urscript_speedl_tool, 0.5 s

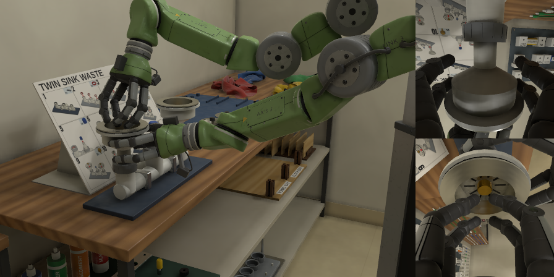R -198 288 1028, -27 89 -38, 82 0 -58, 11, tips 19 -14 146, 18 13 146, -18 13 146, -18 -14 146. L -182 347 1036, -94 21 28, -29 0 -96, 82, tips 18 49 147, 18 -49 147, -18 -51 146, -18 51 146. Base. Camera 492, 0 31 95, 100 0 0

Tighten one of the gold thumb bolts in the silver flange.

speedl(in_tool([0.002, 0.007, 0.003, -0.29, -0.01, -0.56]), a=5) # right
rq_move(230) # right
set_thumb([0.000, 0.000, 0.000]) # right
set_index([0.000, 0.000, 0.000]) # right
set_middle([0.000, 0.000, 0.000]) # right
set_ring([0.000, 0.000, 0.000]) # right
speedl(in_tool([0.000, 0.000, 0.000, 0.00, 0.00, 0.00]), a=5) # left
rq_move(89) # left
set_thumb([0.000, 0.000, 0.000]) # left
set_index([0.000, 0.000, 0.000]) # left
set_middle([0.000, 0.000, 0.000]) # left
set_ring([0.000, 0.000, 0.000]) # left
set_base([0.000, 0.000, 0.000])
